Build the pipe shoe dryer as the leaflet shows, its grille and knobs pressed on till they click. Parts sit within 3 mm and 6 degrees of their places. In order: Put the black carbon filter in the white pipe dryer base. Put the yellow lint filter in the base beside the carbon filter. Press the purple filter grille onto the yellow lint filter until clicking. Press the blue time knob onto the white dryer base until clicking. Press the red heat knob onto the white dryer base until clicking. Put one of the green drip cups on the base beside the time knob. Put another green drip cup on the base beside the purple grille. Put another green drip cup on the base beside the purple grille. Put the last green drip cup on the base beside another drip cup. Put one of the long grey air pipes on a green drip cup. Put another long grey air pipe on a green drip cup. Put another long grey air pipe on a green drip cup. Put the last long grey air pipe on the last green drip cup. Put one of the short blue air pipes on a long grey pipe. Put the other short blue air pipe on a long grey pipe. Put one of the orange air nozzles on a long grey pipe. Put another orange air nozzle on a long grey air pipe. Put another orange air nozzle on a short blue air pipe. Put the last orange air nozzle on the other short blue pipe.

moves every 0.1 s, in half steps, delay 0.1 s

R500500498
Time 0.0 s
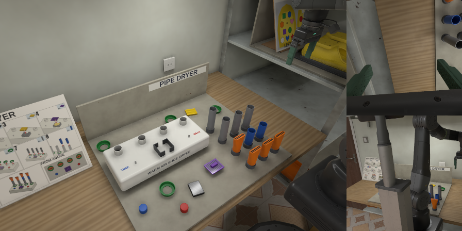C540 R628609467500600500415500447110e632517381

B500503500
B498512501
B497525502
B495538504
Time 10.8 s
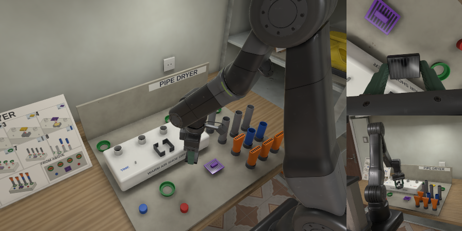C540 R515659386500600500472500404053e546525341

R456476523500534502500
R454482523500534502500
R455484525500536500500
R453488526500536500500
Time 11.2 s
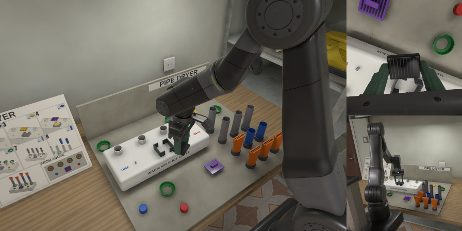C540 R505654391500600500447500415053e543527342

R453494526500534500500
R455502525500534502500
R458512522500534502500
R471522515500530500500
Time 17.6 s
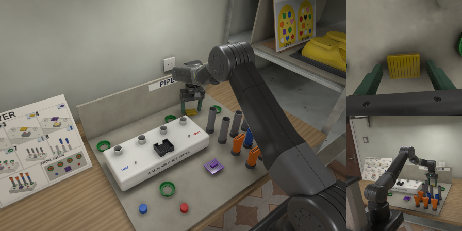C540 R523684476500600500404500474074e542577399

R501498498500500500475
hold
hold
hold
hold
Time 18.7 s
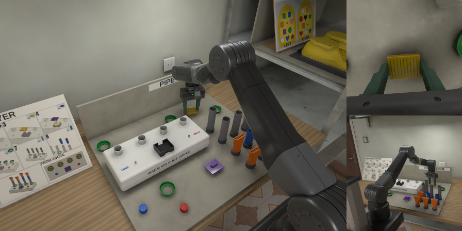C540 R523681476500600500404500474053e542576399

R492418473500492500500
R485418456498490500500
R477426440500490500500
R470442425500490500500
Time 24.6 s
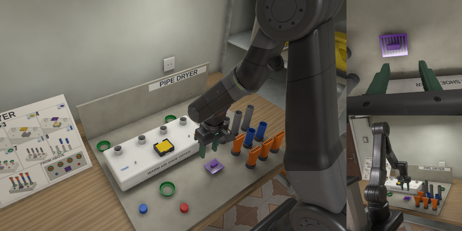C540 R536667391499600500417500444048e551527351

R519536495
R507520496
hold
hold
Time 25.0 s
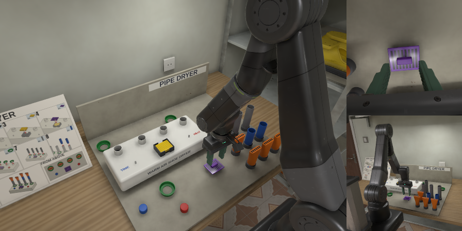C540 R540674390500600500417500444048e549530355

hold
R500498500
hold
hold
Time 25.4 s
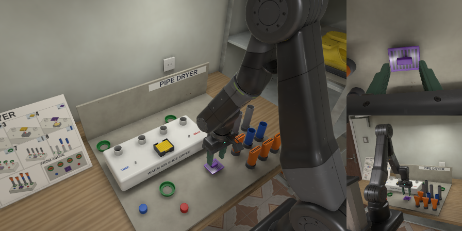C540 R540673390500600500417500444048e549530354

R500500498
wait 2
R500498500
hold
R502508500
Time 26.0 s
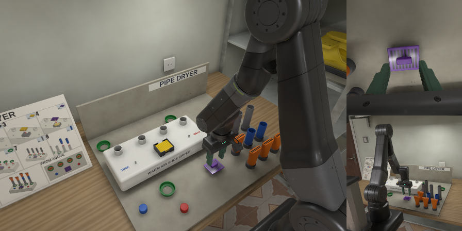C540 R540673390500600500417500444048e548530354

R501526498
R501536498
R500532500
R500522500
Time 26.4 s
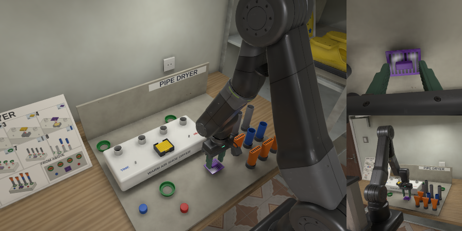C540 R540680390500600500417500444048e544534359

hold
R501500498
hold
R501498498500498500460
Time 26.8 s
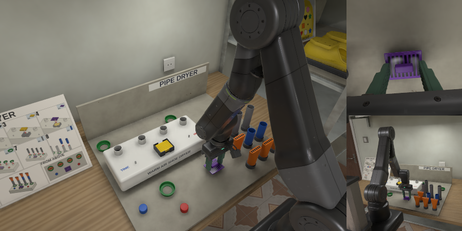C540 R540681390500600500417500444048e544535360

R502500500500498500460
R500500500500500500460
hold
R501498498500500500460
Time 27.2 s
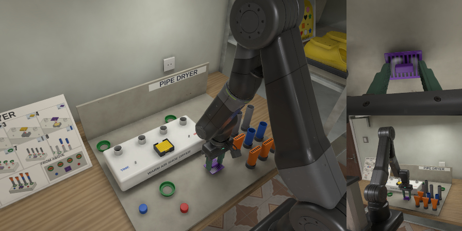C540 R540681390500600500418500443029e543535360

R501498498500500500471
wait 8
R501500498
hold
hold
hold
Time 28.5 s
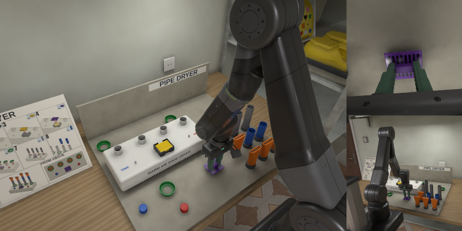C540 R540681390500600500418500443029e543535360

R500476498
R496450499
R484430502
R466422506
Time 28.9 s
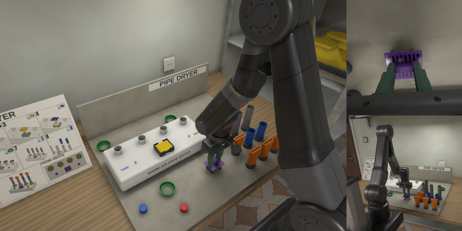C540 R538672390500600500418500443029e548529353

R443426510
R425438512
R409452516
R401462518
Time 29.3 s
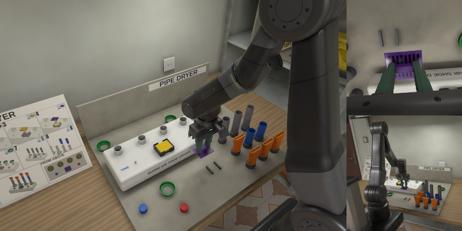C540 R525659393500600500418500443029e551525346

R395472517
R395482517
R403496517
R419508513
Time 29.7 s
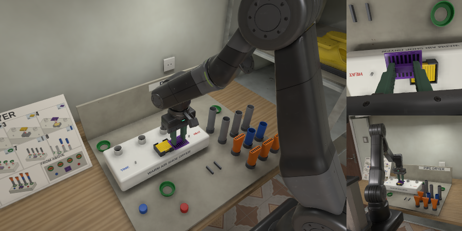C540 R502654397501600500418500443029e542528345

R447520509
R472526505
R492518500
R500506500
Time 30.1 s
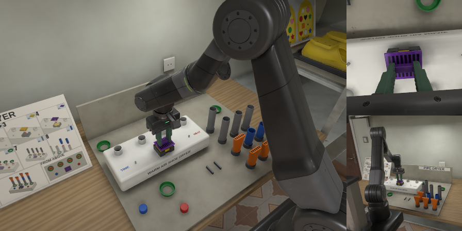C540 R492659398500600500418500443029e533534348

hold
R502498500
hold
R502502500
R500508502498500500500
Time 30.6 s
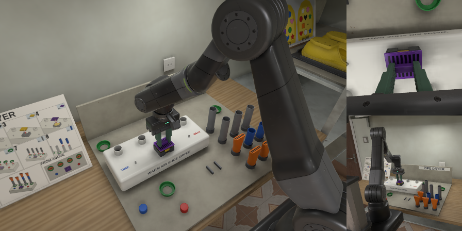C540 R492659399500600500418500443029e533534348

R500514502
R502518500
R503520497
R503528497
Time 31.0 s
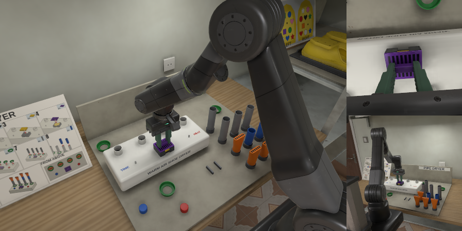C540 R492661399499600500418499443029e532535350

R503530497
hold
hold
R503512497
R503498497
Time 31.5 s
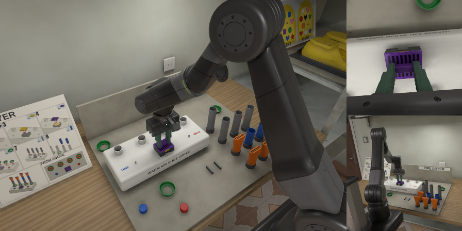C540 R492661399500600500418499443029e532536349

R503494497
hold
hold
R503498497500500500500
hold
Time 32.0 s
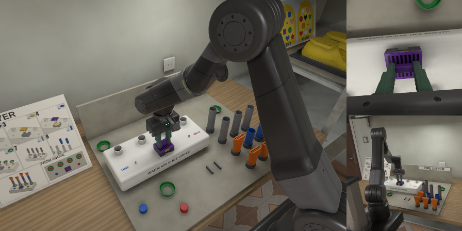C540 R492661399500600500418500443029e532535349

hold
hold
R502498500
hold
hold
hold
R502498500500500500514
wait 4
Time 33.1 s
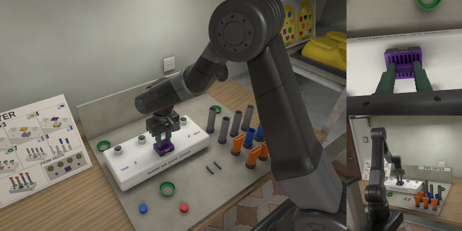C540 R492661399500600500418500443043e532535349

hold
R501494498500500500505
R503474497
R501456494498500500500
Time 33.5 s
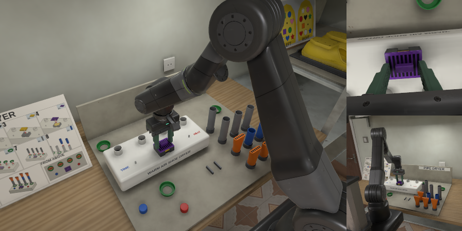C540 R492660399500600500418500443048e533534348

R497456478
R490470457500500500500
R481492430
R475510411
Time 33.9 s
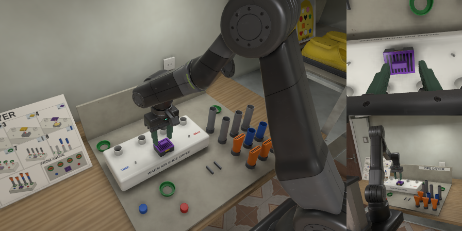C540 R490653394500600499418499443048e536531344

R475524405
R476530407
R476534407500500500500
R476536407
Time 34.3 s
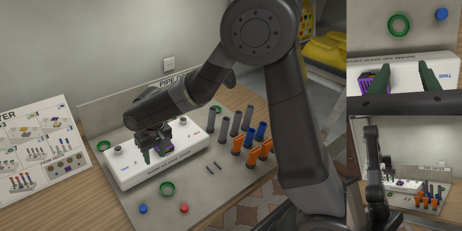C540 R484658372500600500418500443048e531530333

R476540409
R478544417
R481548430
R487548446
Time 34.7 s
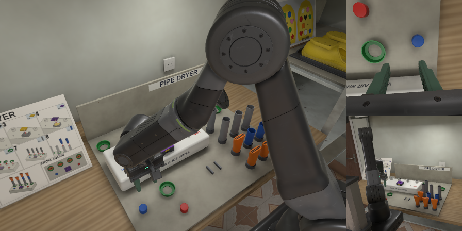C540 R478667353500600500418500443048e523534325

R492542467
R497534486500500502500
R501518496
hold
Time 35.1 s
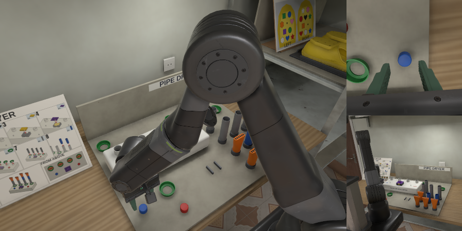C540 R476676347500600500418500443048e517538323

hold
hold
R502516501
R502534501
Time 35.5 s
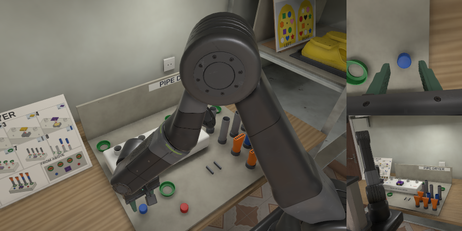C540 R476678347500600500418500443048e516539323

R502536500
R502526500
R502514500
hold
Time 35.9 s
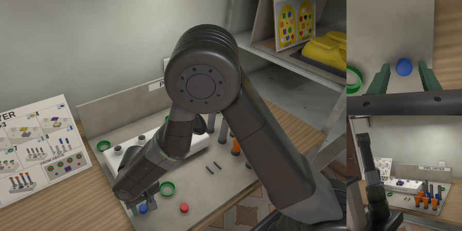C540 R476684347500600500418500443048e512543324

hold
R502498500500500500460
R502498500500500500460
R502500500500500500460
R502500500500500500463
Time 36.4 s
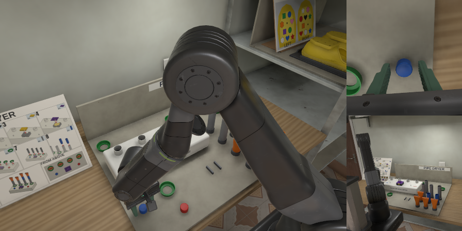C540 R476684347500600500418500443028e512543324

hold
hold
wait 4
R503478503
R500454508
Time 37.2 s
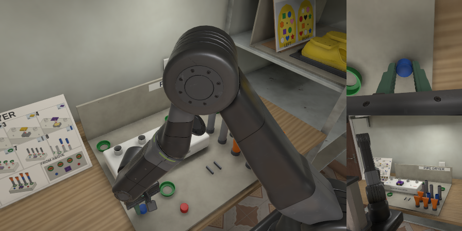C540 R476684347500600500418500443027e512543324

R495432524
R492424543
R486426563
R482436578
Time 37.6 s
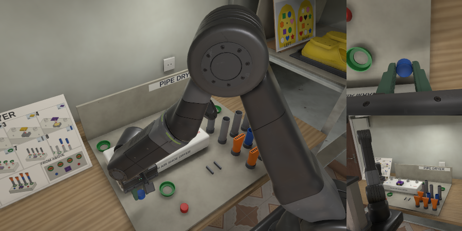C540 R474667356500600500418500443027e522535327

R478446588
R476456590
R481474583
R486490569
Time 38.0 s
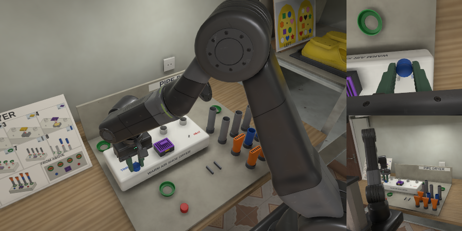C540 R469658373500600500418500443027e524535333

R490510546
R495524524
R500518508
hold
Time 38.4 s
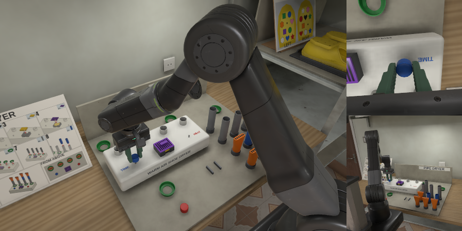C540 R467662382500600500418500443027e520540340

hold
hold
hold
R502504500
R502510500
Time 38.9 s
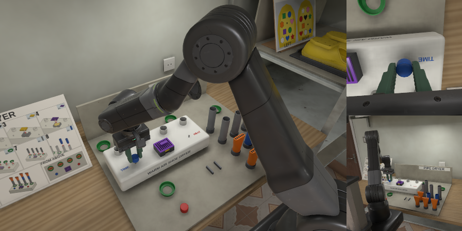C540 R467662382500600500418500443027e520540340

R502512500
R504514499
R504514499
R502514500
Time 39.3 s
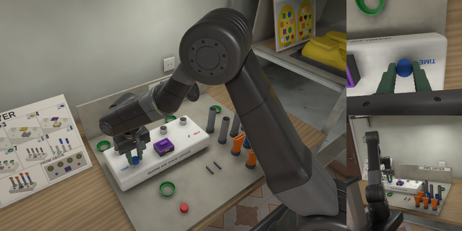C540 R467665382500600500418500443027e519541341

R502514500
R504514499
R504522499
R504530499
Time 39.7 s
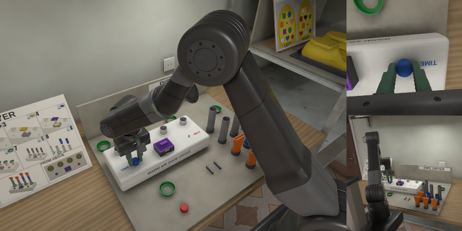C540 R467666382499600500418500443027e518542341

hold
hold
R502512500
R502498500
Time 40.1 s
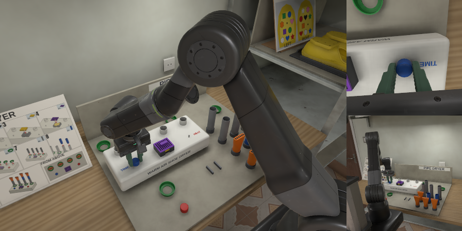C540 R467666382499600500418500443027e518542341

R502494500
hold
hold
R504498499
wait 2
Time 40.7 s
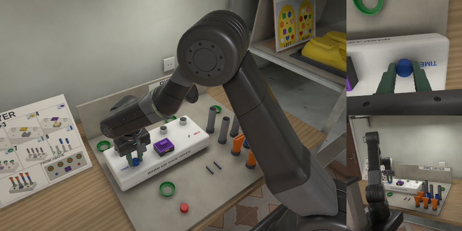C540 R467666382500600500418500443027e518542341

hold
R504498499500500500514
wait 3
R502498500
hold
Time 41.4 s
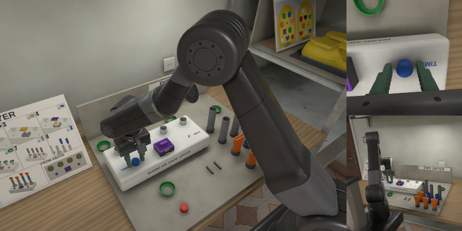C540 R467666382500600500418500443041e518542341

R502490500500500500507
R504470499
R509454494
R523456484
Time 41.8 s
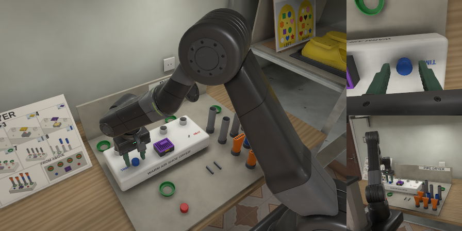C540 R467662382500600500418500443048e521539339

R540468470
R559486455
R573502443
R580514440
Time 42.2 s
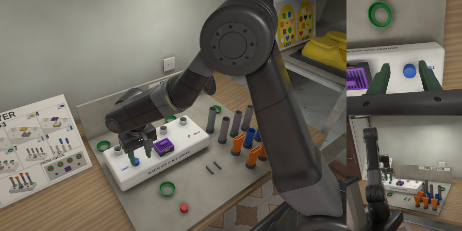C540 R477657374500600500418500443048e530531334

R580522440
R578526440
R578526440
R578530440
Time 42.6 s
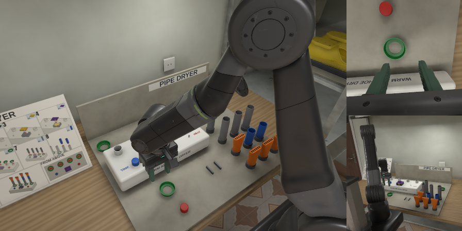C540 R494662361500600500418500443048e536527328

R571536446
R560542457
R543544467
R526540479
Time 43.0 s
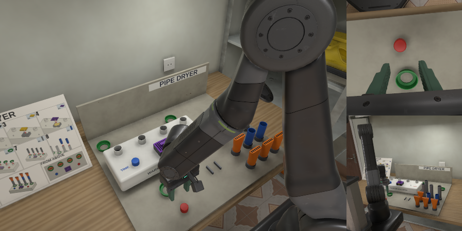C540 R508671350500600500418500443048e534527325

R512530491
R506516499
hold
hold
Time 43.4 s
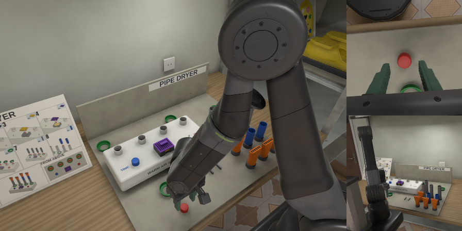C540 R510676348500600500418500443048e530530326

R500516500
R500532500
R500536500
R502528500
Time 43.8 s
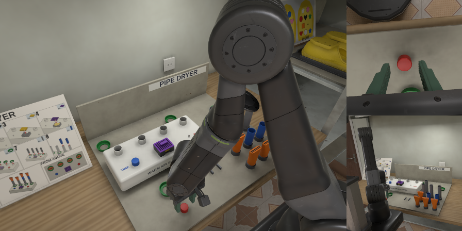C540 R510681348500600500418500443048e524534327

R502516500
R502504501
hold
R502498500500502500460
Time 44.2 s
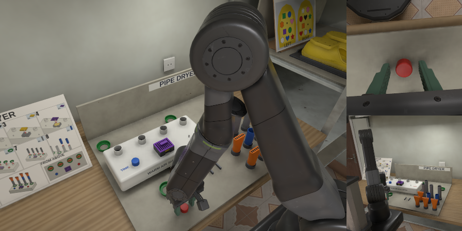C540 R510684348500600500418500443048e522536328

R502498500500502500460
R502500500500500500460
hold
hold
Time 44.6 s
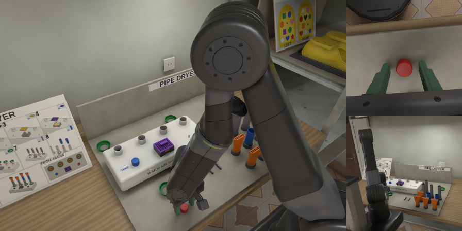C540 R510684348500600500417500444040e521536328

R502498500500500500471
hold
hold
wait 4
R502478508
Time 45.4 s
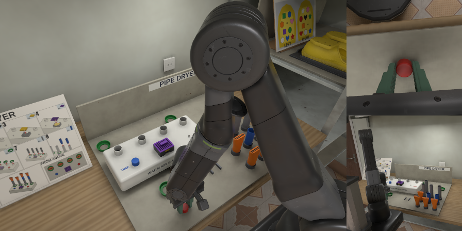C540 R510684348500600500417500444027e522536328

R504454518
R506442544
R509442570
R509448590
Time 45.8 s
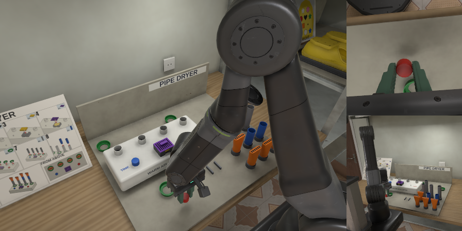C540 R511673357500600500417500444027e534528331

R512456600
R513462604
R511466604
R511466604
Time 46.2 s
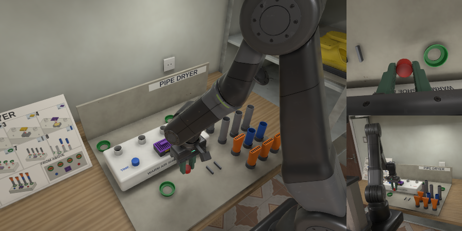C540 R513664379500600499417499444027e542527340

R511468604
R513470604
R512474602
R510486594
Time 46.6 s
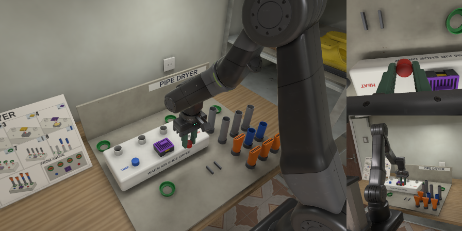C540 R516658402500600499417500444027e545529350

R508500583
R505516556
R505526528
R502518508
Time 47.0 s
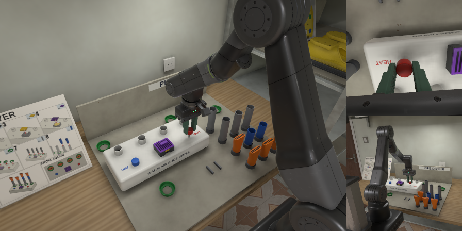C540 R517661416500600500417500444027e544534359

hold
R501500498
hold
hold
R501504498
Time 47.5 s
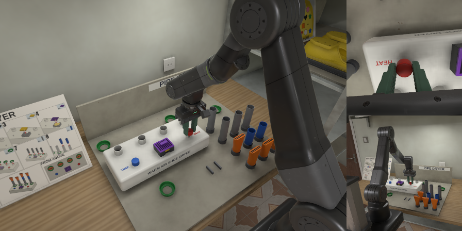C540 R517662416500600500417500444027e543534359

R501508498
R500512498
R500514500
R502514500
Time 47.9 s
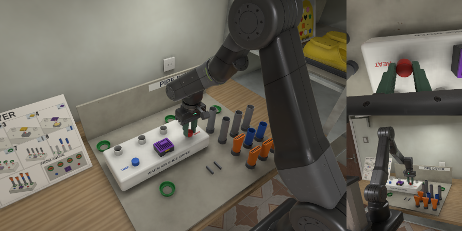C540 R517664416500600500417500444027e542536361

R501514498
R501514498
R502514500
R502520500
